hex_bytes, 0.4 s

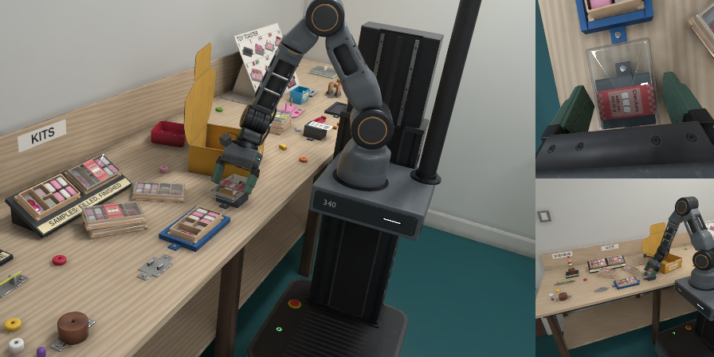R -23 692 1376, -25 82 -52, -91 -1 42, 88. Base. Camera 747, 5 43 90, 99 -11 0

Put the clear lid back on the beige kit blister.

800800800800800800214800800800
